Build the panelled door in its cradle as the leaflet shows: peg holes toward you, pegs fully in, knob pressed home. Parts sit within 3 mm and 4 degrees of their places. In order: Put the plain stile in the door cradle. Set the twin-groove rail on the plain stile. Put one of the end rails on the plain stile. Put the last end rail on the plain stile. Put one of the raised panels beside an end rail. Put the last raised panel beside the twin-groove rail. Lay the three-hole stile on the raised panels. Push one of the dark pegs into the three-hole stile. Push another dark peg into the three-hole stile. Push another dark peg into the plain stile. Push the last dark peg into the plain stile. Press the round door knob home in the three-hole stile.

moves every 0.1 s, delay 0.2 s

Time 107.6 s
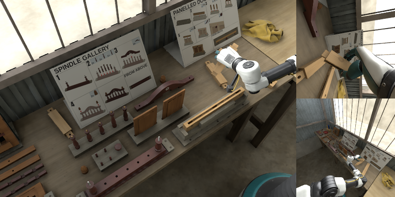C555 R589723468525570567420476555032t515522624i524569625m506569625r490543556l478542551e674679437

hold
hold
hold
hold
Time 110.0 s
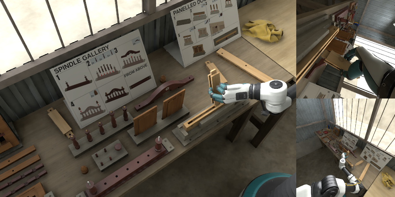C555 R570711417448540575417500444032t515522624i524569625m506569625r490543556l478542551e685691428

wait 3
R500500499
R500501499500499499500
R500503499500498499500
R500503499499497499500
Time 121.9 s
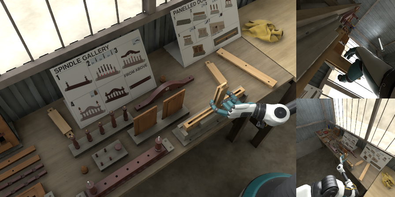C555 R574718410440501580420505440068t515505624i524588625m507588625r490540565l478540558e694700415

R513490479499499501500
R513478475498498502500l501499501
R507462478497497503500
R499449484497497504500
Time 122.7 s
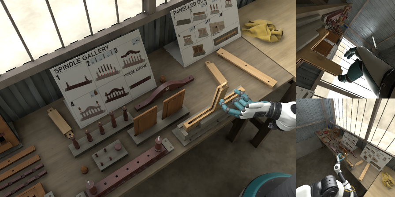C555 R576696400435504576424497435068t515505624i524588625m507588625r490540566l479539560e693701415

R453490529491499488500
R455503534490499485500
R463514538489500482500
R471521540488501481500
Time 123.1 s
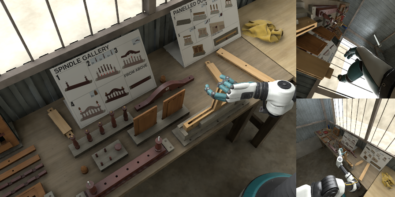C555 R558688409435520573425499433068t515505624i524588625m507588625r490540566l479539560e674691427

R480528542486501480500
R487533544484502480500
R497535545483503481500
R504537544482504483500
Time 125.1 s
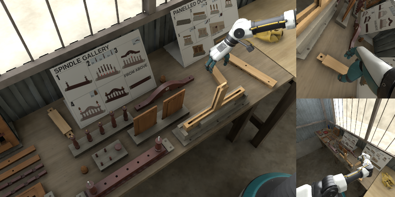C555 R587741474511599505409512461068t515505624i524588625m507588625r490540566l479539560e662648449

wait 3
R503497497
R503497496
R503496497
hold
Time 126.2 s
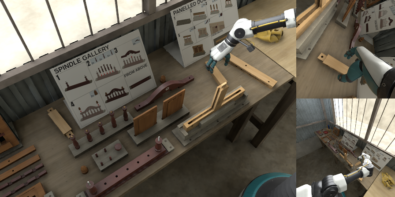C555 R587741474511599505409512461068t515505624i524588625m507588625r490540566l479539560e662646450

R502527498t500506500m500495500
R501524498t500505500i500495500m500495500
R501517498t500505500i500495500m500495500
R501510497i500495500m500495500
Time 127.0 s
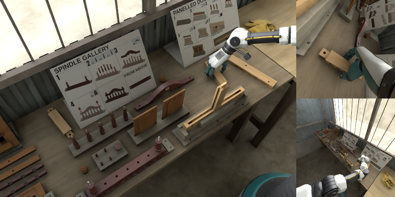C555 R587754474512599505409512461046t515516624i523577626m507577625r490540566l479539560e661665443

Rt500504500i500495500m500495500
Ri500495500m500495500
Ri500498500m500499500
Rt500512498i500495499m500495498r500500498l500501498
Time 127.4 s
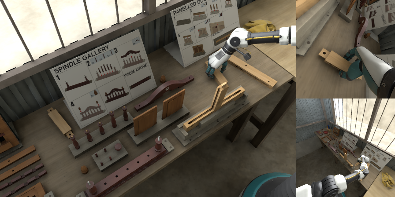C555 R587754474511599505409512461038t515519624i524572626m507572626r490540566l479539560e661665443

Rt501521496i499491498m499492497r500500497l500500497
Rt502523494i499489497m499490496l501500497
Rt502524494i499487497m499488496r500500497l501500497
R501493498m500488496r500500497
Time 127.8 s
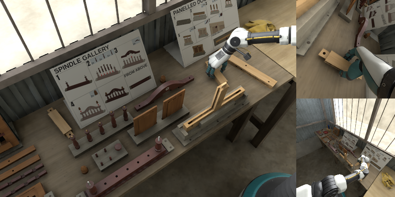C555 R587754474511599505409512461034t515521624i524571626m506571625r490540564l479539557e661665443

R501484498l500500498
R501474499501498500500i498487497r500500497l500500498
R502467500503495499500
R504469501506489498500r500501497l500501498
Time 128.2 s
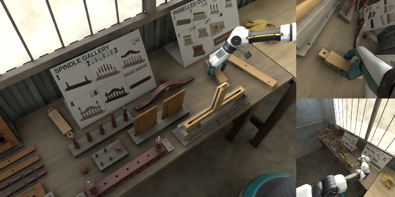C555 R587750474511599505409513460033t515522624i524570626m507570625r490540561l479539555e663660446

R506477502510482496500
R507486504513476494500
R508490506515473492500r500501498l500501498
R509492507515472491500
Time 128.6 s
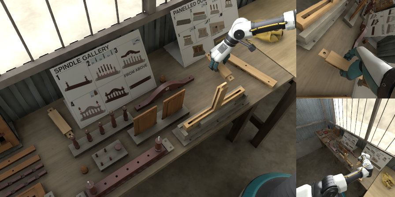C555 R589741476513597521421523443033t515522624i524570626m507570625r490541558l479540553e662648449

R510493508516472491500
R511493509516472491500r499501499l500501499
R511492510516472490500
R511491510515473489500
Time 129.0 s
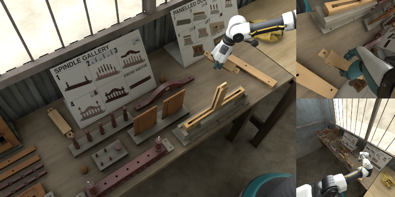C555 R592739482511588547453546425033t515522624i524570626m507570625r490542556l478541551e661649449

R511492510515473488500
R511491511515473487500
R510491512515473486500
R510490512515474486500
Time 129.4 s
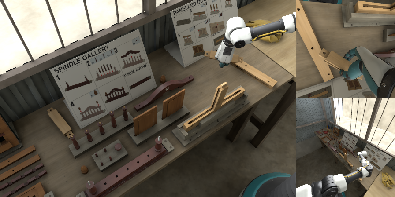C555 R595736488502574567492567426033t515522624i524570626m507570625r490542556l478542550e662651449

R510491511515474485500
R510490511515475484500
R510489511514475483500
R509488511514476482500
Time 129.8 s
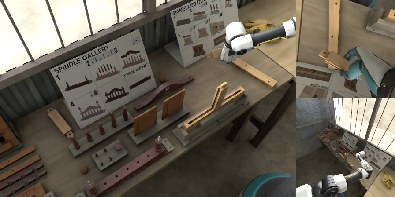C555 R598732493489560579532578446033t515522624i524570626m507570625r490542556l478542550e664655448

R509487510515476481500
R509487509515477480500
R509485509515478479500
R509485508515480479500
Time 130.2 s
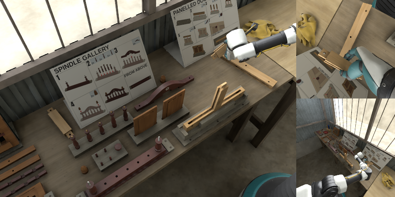C555 R601728498474548584565573478033t515522624i524570626m507570625r490542556l478542550e666659447

R508484507515481478500
R508482506516481477500
R507482505516482477500
R507482504516483476500
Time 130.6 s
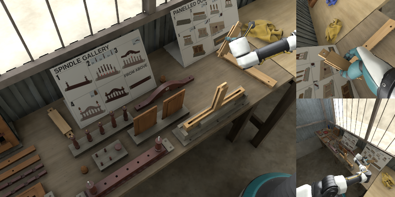C555 R603722502464540584586549514033t515522624i524570626m507570625r490542556l478542550e670664446

R507482504516484476500
R507482503515486477500
R506484501513488479500
R505487500511491483500
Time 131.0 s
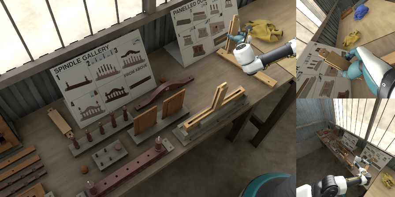C555 R605715504457535583590513541033t515522624i523570626m507570625r490542556l478542550e674666446

R503490500509494488500
R502493499506497493500
hold
hold
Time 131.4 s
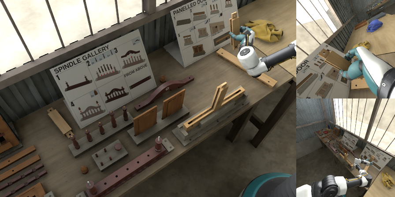C555 R607712505456533583586491550033t515522624i523570626m507570625r490542556l478542550e677667446

R500498499
hold
B499501501
B495506507
B487514519
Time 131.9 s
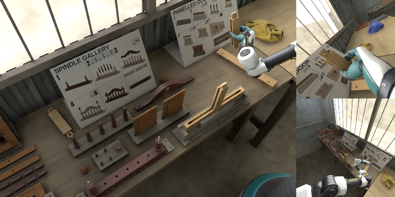C555 R606712504455533583586490550033t515522624i523570626m507570625r490542556l478542550e677668445

B478524532
B470531542
Rt503522494m499489497r500501500 B465536549
B465536550
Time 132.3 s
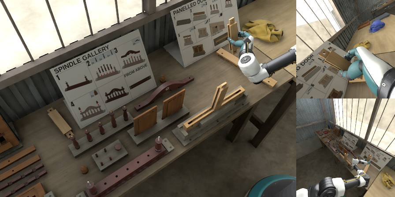C555 R602712489448533579581490557033t515522624i523570626m507570625r490542556l478542550e679667437

B467535548
B472530541
B479521529
R497500500500499499500 B488512517
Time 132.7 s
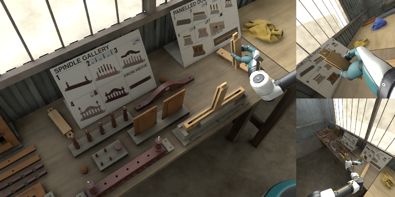C555 R601711464438532571573490568033t516522624i523570626m506570625r490543556l478542550e682668423

hold
hold
R498499497500500500500
R501497497
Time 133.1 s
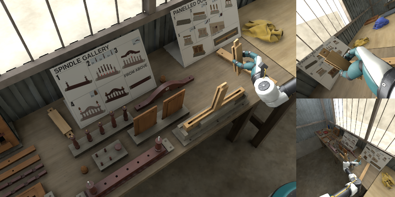C555 R600712460435533569570490571033t516522624i523570626m506570625r490543556l478542550e683668420

hold
hold
hold
hold
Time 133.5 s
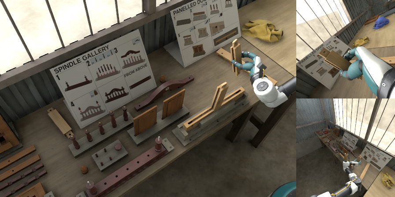C555 R600711459435533569570490571033t516522624i523570626m506570625r490543556l478542550e683667421

hold
hold
hold
R497490487499501502500
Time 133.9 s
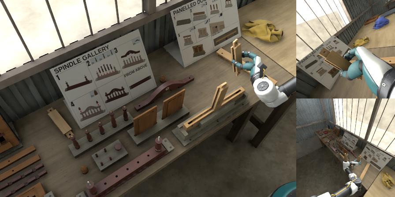C555 R600712460435533569570490571033t516522624i523570626m506570625r490543556l478542550e683667421

R492483475498503505500
R489479463495503506500
R491483458493504504500
R496492461493503502500
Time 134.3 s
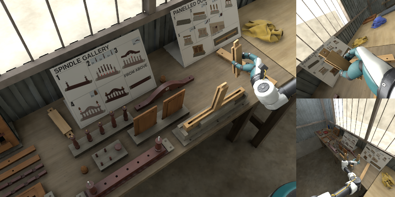C555 R598707451436532569572496569033t516522624i523570626m506570625r490543556l478542550e681668419

R501503468492503500500t501522494
R504509480494501500500
R505509488496500500500
R504506495498500499500
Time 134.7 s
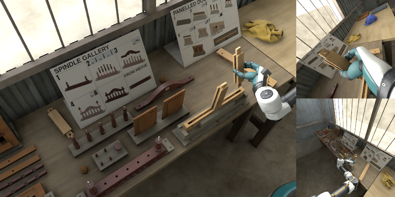C555 R597707438438539568575504566033t516522624i523570626m506570625r490543556l478542550e680675414

hold
hold
hold
hold
hold
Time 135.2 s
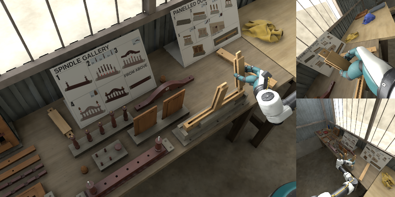C555 R598709437438541567575505566033t515522624i523570626m506570625r490543556l478542550e681676414

hold
hold
hold
R499499500
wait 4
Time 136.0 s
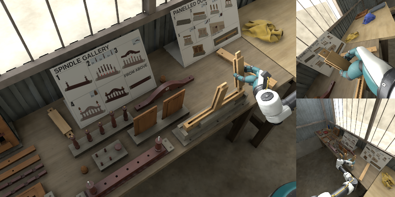C555 R598710438438541567575505566033t515522624i523570626m506570625r490543556l478542550e680676413

R500498499501503500500
R499500498501506499500
R498501497502507498500
R498502497502506497500
R499502498501504498500
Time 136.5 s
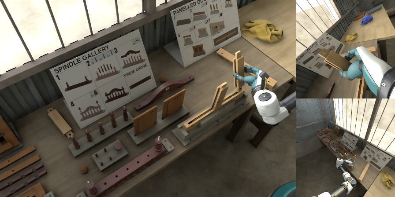C555 R598710438443541572579503561033t515522624i523570626m506570625r490543556l478542550e679681408

R500503499
R500501500501500501500
R500500500502500501500
R502499498504500503500
